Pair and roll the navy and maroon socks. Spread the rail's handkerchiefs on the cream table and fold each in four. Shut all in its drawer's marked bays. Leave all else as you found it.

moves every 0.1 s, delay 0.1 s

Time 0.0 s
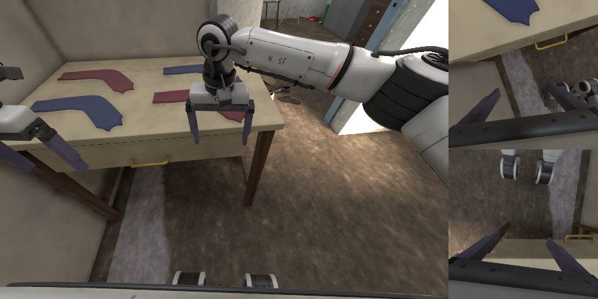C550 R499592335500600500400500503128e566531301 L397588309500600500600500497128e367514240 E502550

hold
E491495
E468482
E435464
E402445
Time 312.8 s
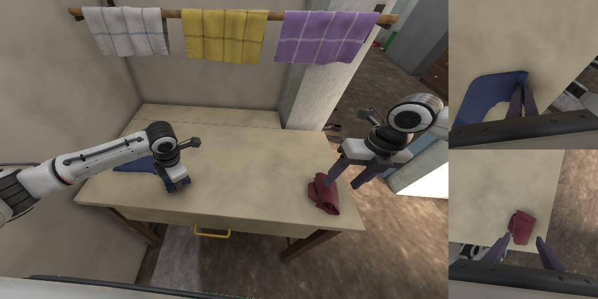C549 R590615314499600500599501489071e631535252 L459636327494600507561509421006e399571285 E506549

L498489503490500492500
L496489506489500491500
L494490508488499491500
L492492510488499491500
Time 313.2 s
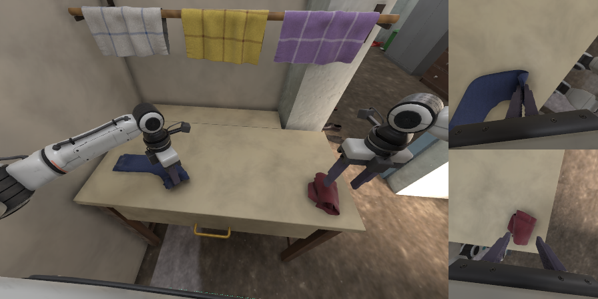C549 R590615314499600500599501489071e631535252 L458631329507599491561489421006e397569285 E506549

L492495511488499491500
L491499511488499490500
L491502511489499490500
L491504511489499491500
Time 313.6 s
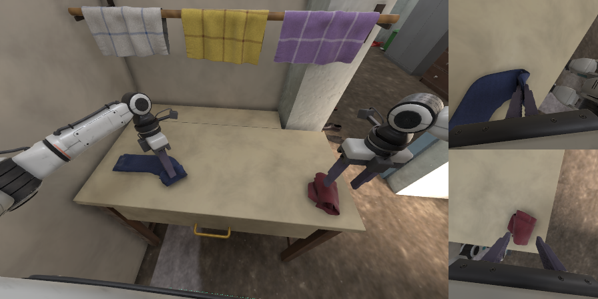C549 R590615314499600500599501489071e631535252 L454630334522594473559465427006e399567288 E506549

L492505510489499491500
L493507508490499492500
L494508507491500493500
L495509506492500494500
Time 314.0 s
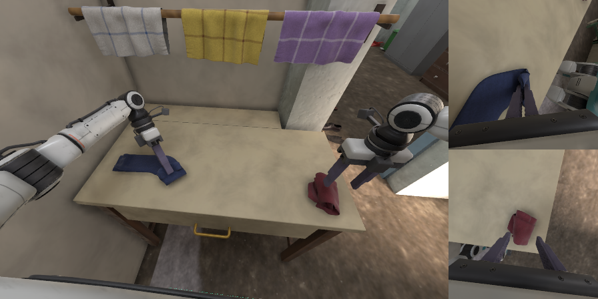C549 R590615314500600500599501489071e631535252 L451632338534584458553446435006e407567293 E506549

L497507504494499495500
L498504502497499498500
L498502500499500500500
hold
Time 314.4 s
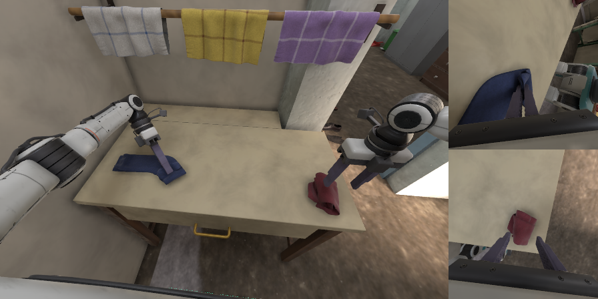C549 R590615314499600500599501489071e631535252 L450634340539578452550438439006e417565298 E506549

hold
hold
L500500500
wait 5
L501499499
L501498499500500500512
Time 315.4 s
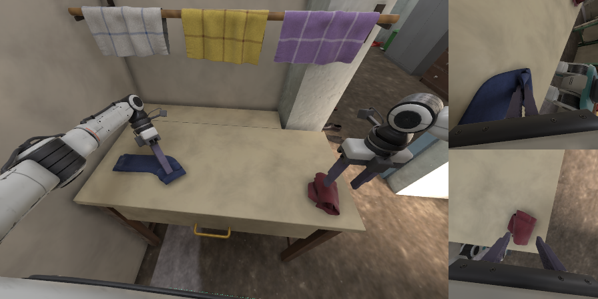C549 R590615314499600500599501489071e631535252 L450634339539579452550438439006e417565299 E506549

L501497498
L502497498500500500524
L502496498
L502496497500499500531
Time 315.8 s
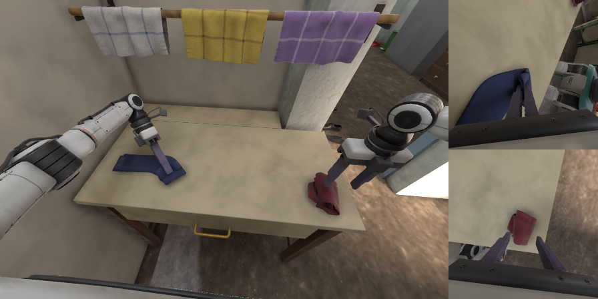C549 R590615314499600500599501489071e631535252 L450633339539579452550439439006e416566298 E506549

L502497498
L501498499
hold
hold
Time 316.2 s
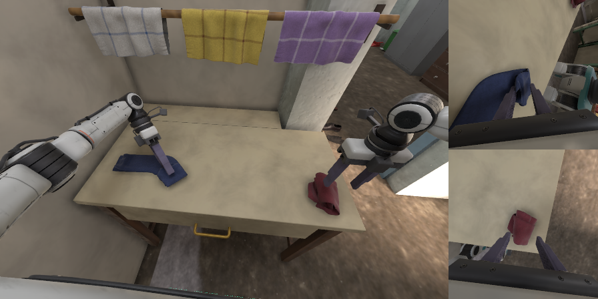C549 R590615314499600500599501489071e631535252 L451632338539579453551439439037e413566297 E506549

hold
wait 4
L497495503501500501500
L494490507502500502500
L492487509503500502500
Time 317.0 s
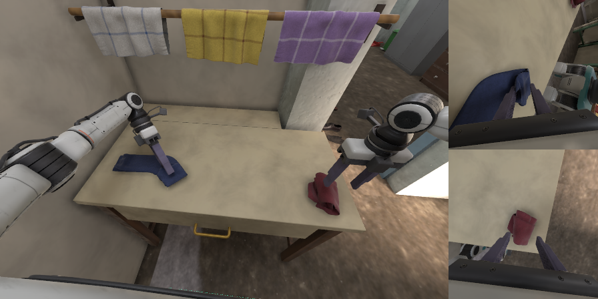C549 R590615314499600500599501489071e631535252 L450631338539579453551439439037e413566297 E506549

L492486509503501502500
L493487508504501503500
L495490506505500504503
L496495504508499507500
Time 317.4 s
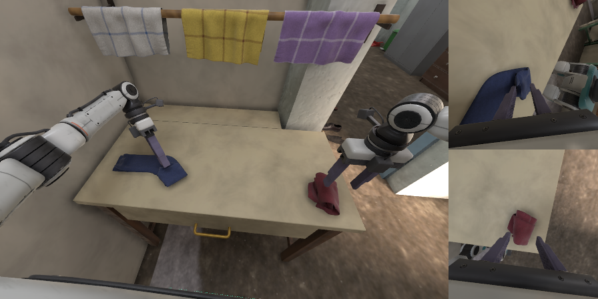C549 R590615314499600500599501489071e631535252 L447625342535583457553444436037e411562297 E506549

L497499502512499510507
L499500499514499512500
L501499498514499512503e479498488
L503499496513500512500
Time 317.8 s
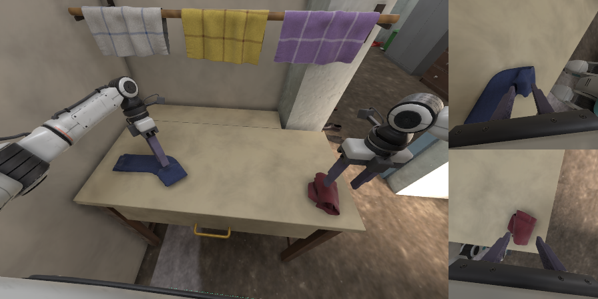C549 R590615314499600500599501489071e631535252 L446624343523593473560464429044e402563292 E506549

L504499494513500511503
L506500491513499511500
L507500489512499511500
L509500488511500510500
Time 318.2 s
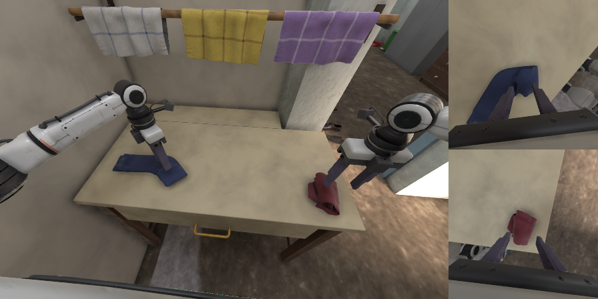C549 R590615314499600500599501489071e631535252 L448624341506600493565491425050e396563288 E506549

L509499488510500509504
L509499488509499507500
L508499488507499506500
L505500493504500503500
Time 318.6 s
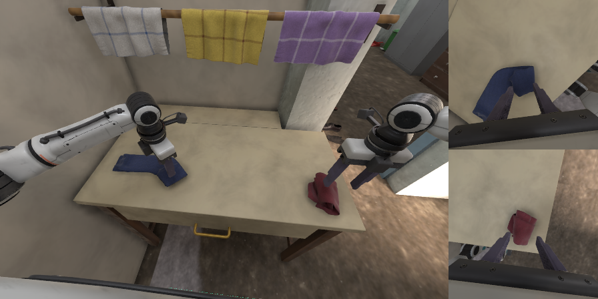C549 R590615314499600500599501489071e631535252 L451623335492599510566513426054e395564287 E506549

hold
hold
L500500500499500500500
hold
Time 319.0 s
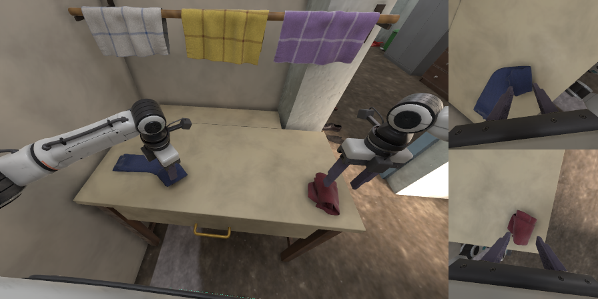C549 R590615314499600500599501489071e631535252 L453623334489598514565517426054e395564287 E506549

L500501500
L503510499500501500500
L507519498500502501497
L507522499500502501500
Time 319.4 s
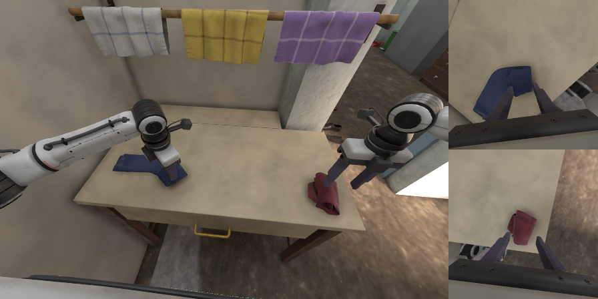C549 R590615314499600500599501489071e631535252 L453625333489599513565517426054e396565287 E506549

L505521500500502500500
L501516501
L498510502500501500500
hold
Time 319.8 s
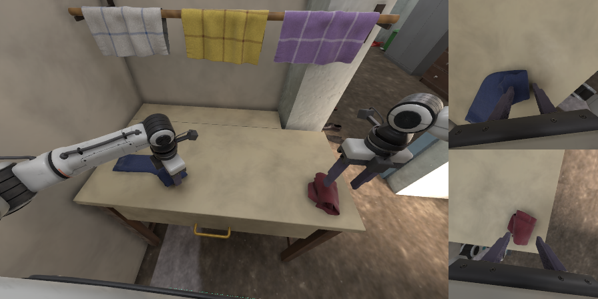C549 R590615314499600500599501489071e631535252 L455634333489598513563517424051e398569286 E506549

hold
L500500500
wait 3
L500501500
L500502500
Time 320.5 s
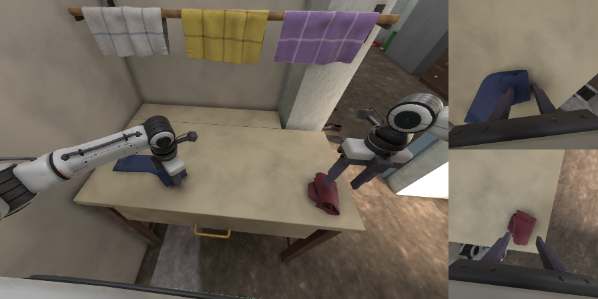C549 R590615314499600500599501489071e631535252 L455635334488598513562518424051e398569286 E506549

L500503500
L500503500
L500504500
L501504500
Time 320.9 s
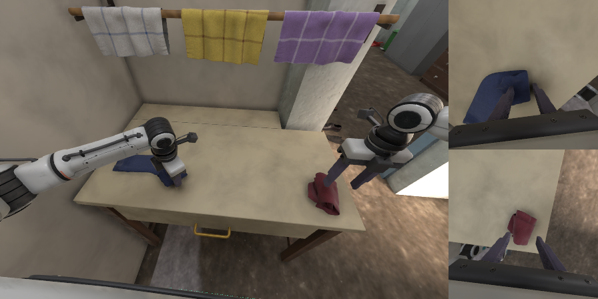C549 R590615314499600500599501489071e631535252 L455636334488598513562518424051e398569286 E506549

L501504500
L500504500
L500500500
hold
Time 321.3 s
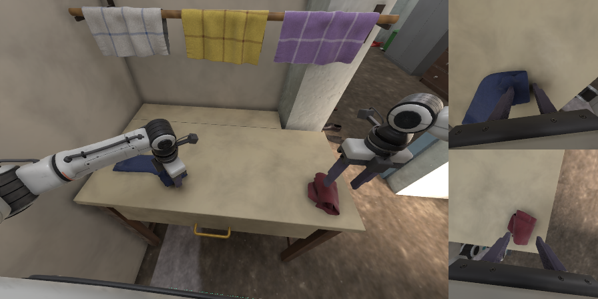C549 R590615314499600500599501489071e631535252 L455637334488598513562518424051e398570286 E506549

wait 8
L500501500500500500488
L499501501
L499501501499500500475
L498500502
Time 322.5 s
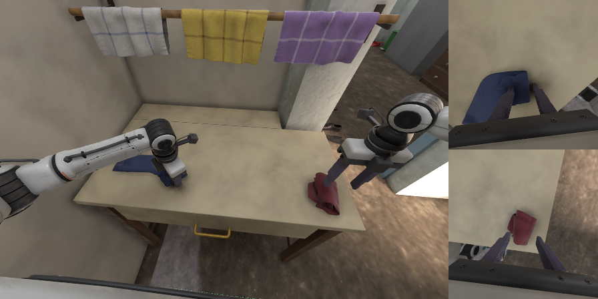C549 R590615314499600500599501489071e631535252 L454637334488598513562518424039e398570286 E506549

L499501501500500499490
L499502501500500499490
L498502501500500500491
L498502502500500500491
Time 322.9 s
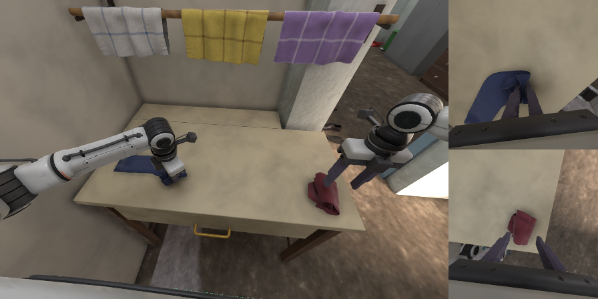C549 R590615314499600500599501489071e631535252 L454637335489598513562517424011e398569286 E506549

L498502502499500500495
hold
hold
hold
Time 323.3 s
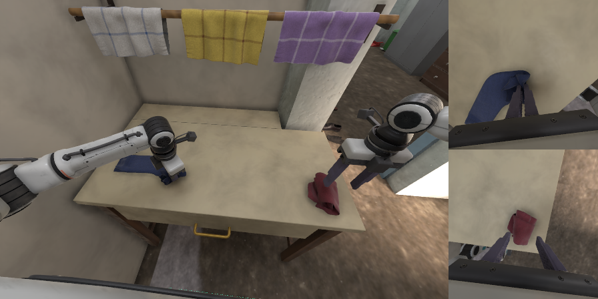C549 R590615314499600500599501489071e631535252 L454637335489599513562517424006e398569286 E506549

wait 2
L504500497
L509499494501499500500
L513499492
L516499492
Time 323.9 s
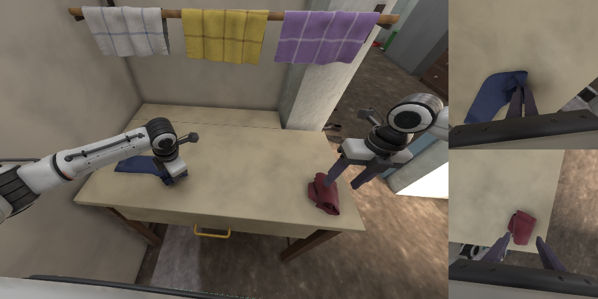C549 R590615314499600500599501489071e631535252 L456636334489598514563518424006e399570286 E506549

L519500492
L521501491500499500500
L522500491
L522500492500499500500
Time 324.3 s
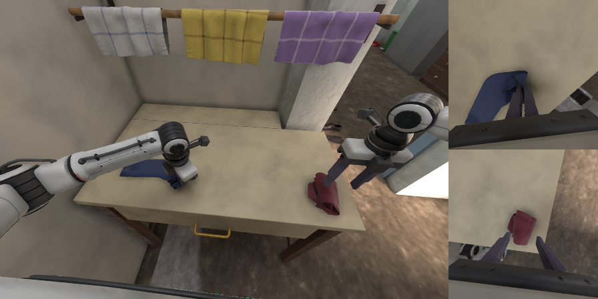C549 R590615314499600500599501489071e631535252 L465636330488598514564518425006e404572288 E506549

L523500492
L523501492499499500500
L523501493499498500500
L522500494
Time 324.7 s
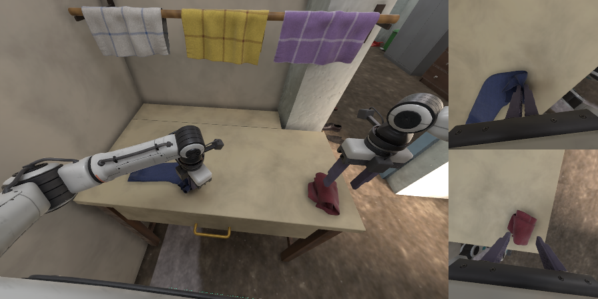C549 R590615314499600500599501489071e631535252 L475636326488598513565518426006e412575291 E506549

L521500495500499499500
L519500495
L516500495500499500500
L513500497
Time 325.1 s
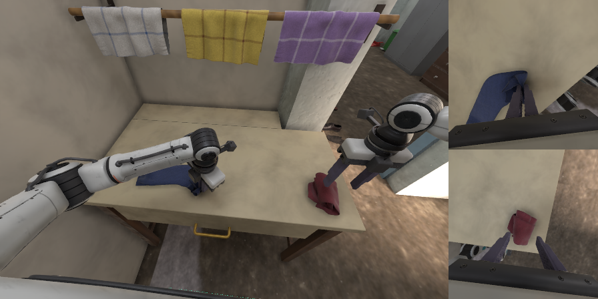C549 R590615314499600500599501489071e631535252 L484636324488598513566518427006e419577293 E506549

L508501499
hold
L500500500
hold
L500500500500500499500
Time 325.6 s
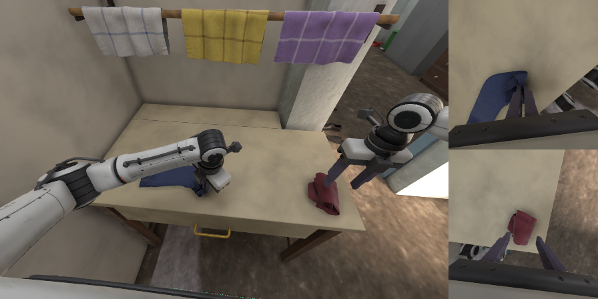C549 R590615314499600500599501489071e631535252 L486636323488598513566518427006e423577293 E506549

L500497500497498496500
L499493500493497493500
L498492501491497491500
L498491502490496490500
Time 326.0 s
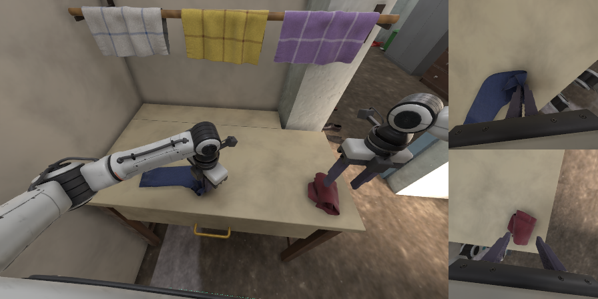C549 R590615314499600500599501489071e631535252 L486634323495600506569508429006e421577293 E506549

L496490504491494490500
L494491506491493490500
L491492507491492489500
L490493509491491489500
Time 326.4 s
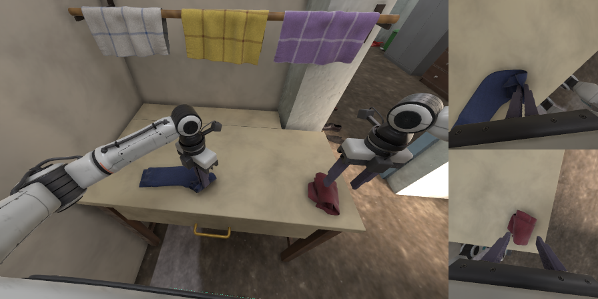C549 R590615314499600500599501489071e631535252 L484630325510599492575487436006e415576292 E506549

L489496509492491489500e483497493
L488499508492491488500
L487502508493491488500
L488504508493491489500
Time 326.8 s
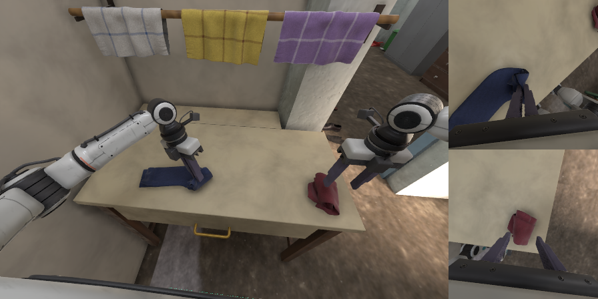C549 R590615314499600500599501489071e631535252 L479629329530594482579465449006e408576288 E506549

L489506506494492489500
L490506505494493489500
L491507504495494490500
L493508503496495491500
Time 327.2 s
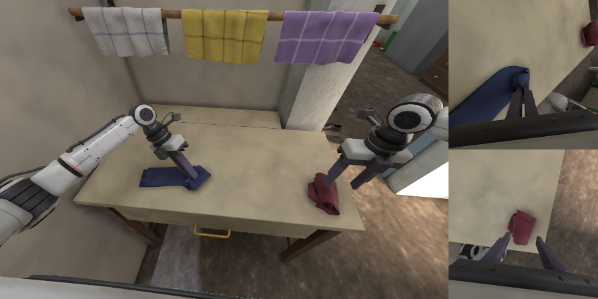C549 R590615314499600500599501489071e631535252 L474631332547585478577448463006e403578284 E506549

L495508503497496493500
L495507502497497494500
L497505501498498497500
hold
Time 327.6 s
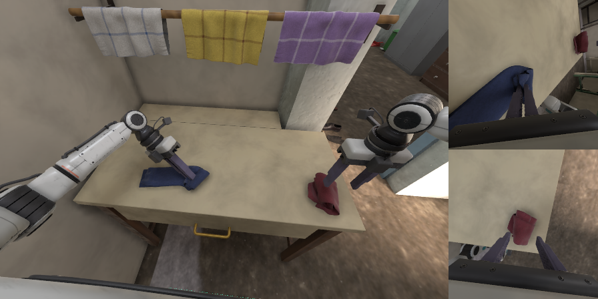C549 R590615314499600500599501489071e631535252 L472634333557579477572438470006e402580281 E506549

hold
L500501500500500500500
hold
hold
hold
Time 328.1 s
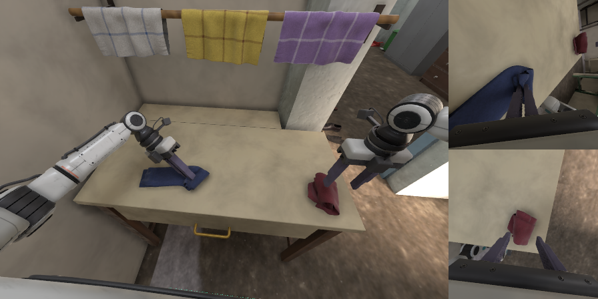C549 R590615314499600500599501489071e631535252 L472634333558578477572438470006e402580280 E506549

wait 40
L499500500
L497498501498498496500
L494497502497496492500
L493501502497496491500
L494504502497496492500
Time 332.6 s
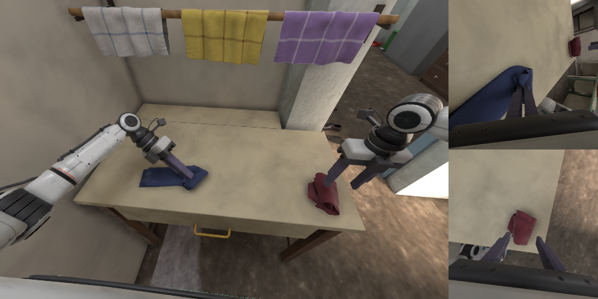C549 R590615314499600500599501489071e631535252 L470633334564573477568432475006e401581279 E506549

L497504501498497495500
L498502500499499498500
hold
L500502500
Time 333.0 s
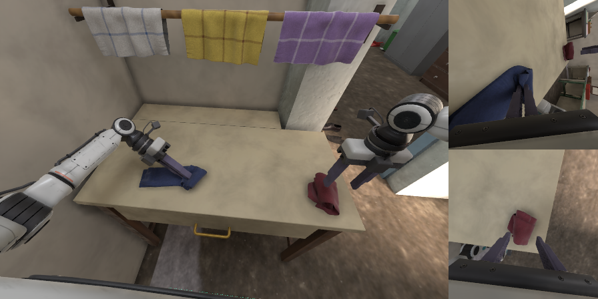C549 R590615314499600500599501489071e631535252 L469634334570568477564426479006e400582278 E506549

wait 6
L500500500500500501505
L501499499500500501512
L502498499
L502497499500500501517
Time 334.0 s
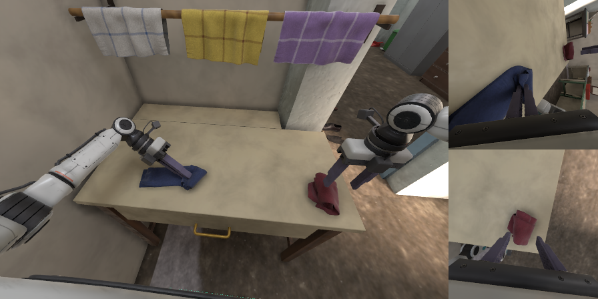C549 R590615314499600500599501489071e631535252 L469634334570568477565427479012e400582278 E506549

L502498499
L501499499500500501508
L502498499
L501500499
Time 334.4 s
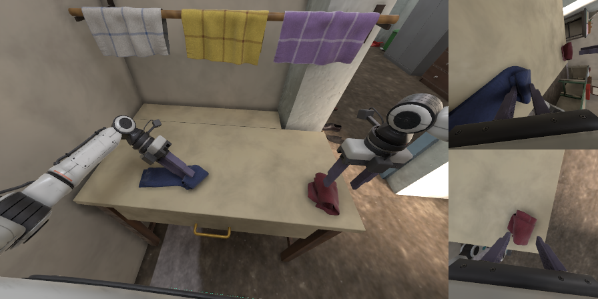C549 R590615314499600500599501489071e631535252 L470632334569568477565427478035e400582278 E506549

L501500499
hold
L501500500
hold
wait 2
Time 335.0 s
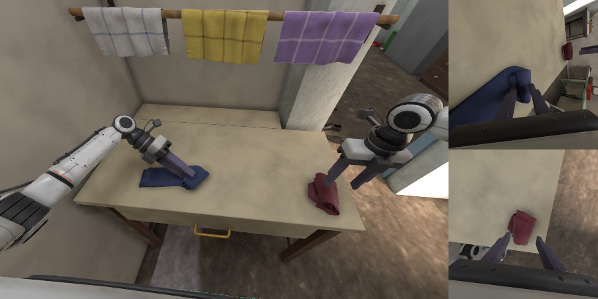C549 R590615314499600500599501489071e631535252 L470632333569569477565427478036e400582278 E506549

L496496501500501501500
L491493503501501502500
L488490505501500503500
L487488505501500503500
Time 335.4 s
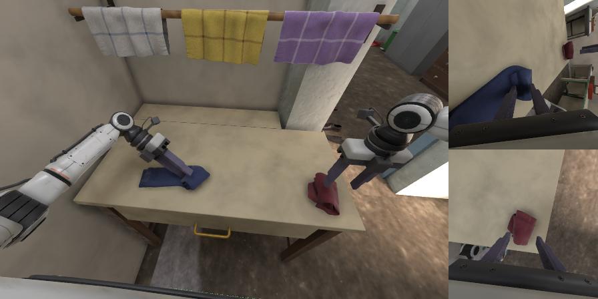C549 R590615314499600500599501489071e631535252 L468630334567570477567429477036e399580278 E506549

L488488504501500504500
L490490503502500505500
L493493503503501507500
L496496503504501510504
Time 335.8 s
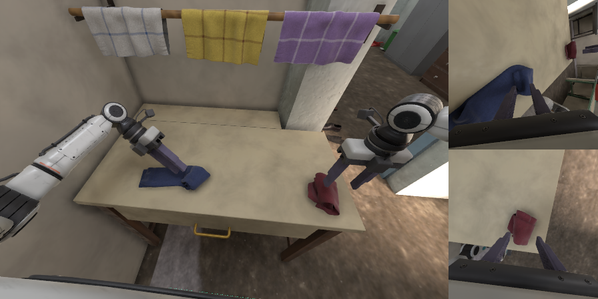C549 R590615314499600500599501489071e631535252 L463625336562576479571435476036e397577279 E506549

L498498502505502513500
L499499501506503515507
L501499501506503516500
L503498501507503517500
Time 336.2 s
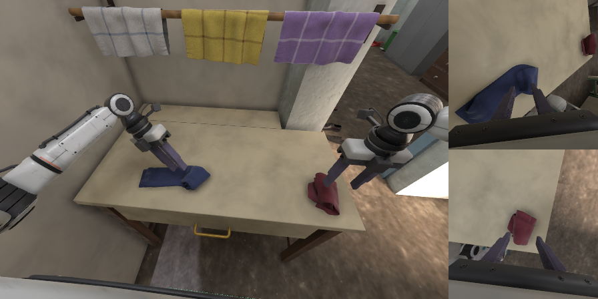C549 R590615314499600500599501489071e631535252 L462624337544588484582453468043e396574281 E506549

L504499500507503517500
L506499500507502516505
L508499500506502515500
L511499499506503515500
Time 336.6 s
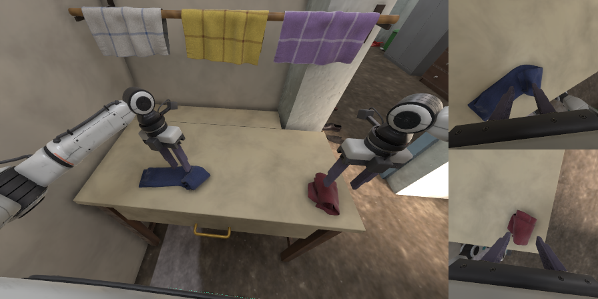C549 R590615314499600500599501489071e631535252 L464623337520598493590478461048e400572286 E506549

L513499498506503515500
L514499498506502514504
L515499498505502512500e521495514
L515499497505502511500e520491515
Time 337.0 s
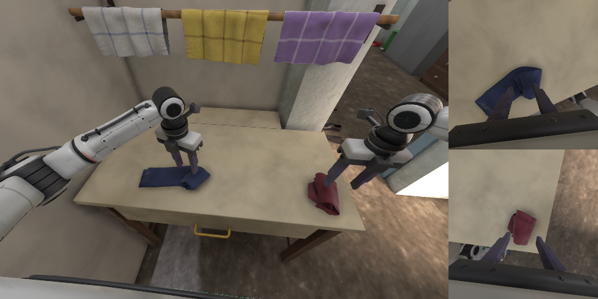C549 R590615314500600500599501489071e631535252 L470623336498600502590502457052e409571292 E506549

L515499497504501510500e519488514
L514499497503501508500e518489512
Le510492507
L502500500500501501500
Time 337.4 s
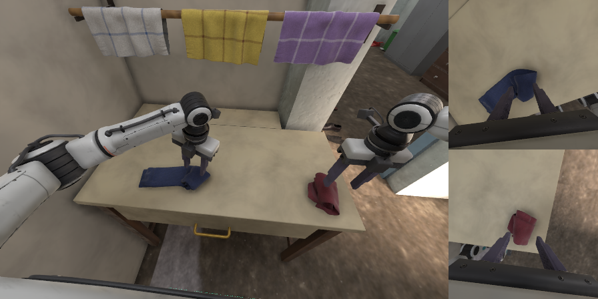C549 R590615314499600500599501489071e631535252 L476623335485598508588517456052e418566298 E506549

L500500500
L500501499500500500500
hold
L501502499500500500504
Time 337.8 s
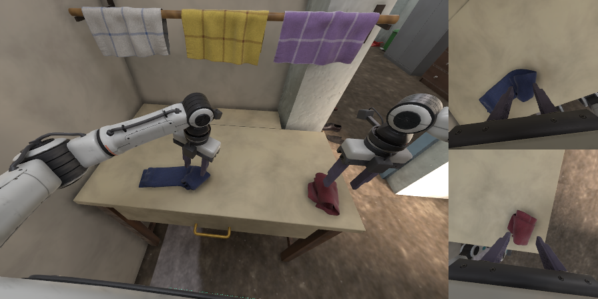C549 R590615314499600500599501489071e631535252 L476623335484598508588518456052e419565299 E506549

L505510497500502500500
L508519495500503500506
L508523496500504500500
L505522497500504500500
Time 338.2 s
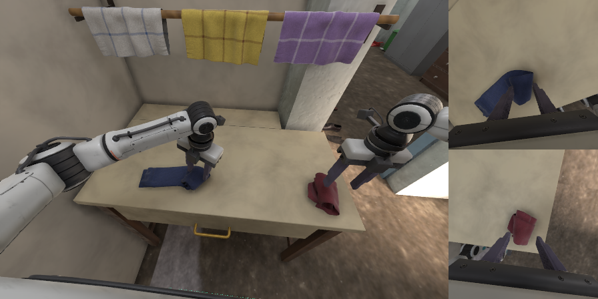C549 R590615314499600500599501489071e631535252 L479628333484598508586518453052e420567298 E506549

L501517499
L498511501
L498506501
hold
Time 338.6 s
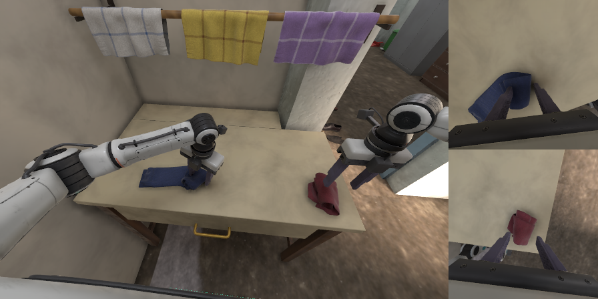C549 R590615314499600500599501489071e631535252 L479635333485598509585518451058e421570297 E506549

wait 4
L500502500
L500504500
L500504500
L500503501
